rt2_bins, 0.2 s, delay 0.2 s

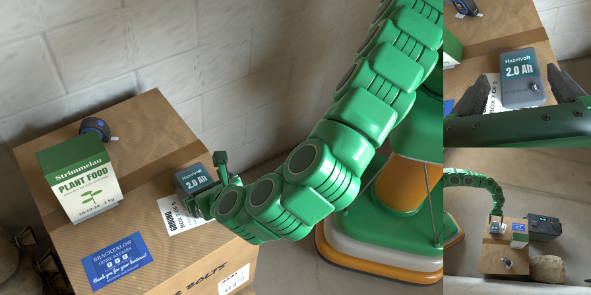R 595 478 853, 56 -56 -61, -71 -70 -1, 92. Camera 433 938 1608, 15 -60 -79, -97 -25 0

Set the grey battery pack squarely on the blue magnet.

0 134 119 118 128 128 128 7
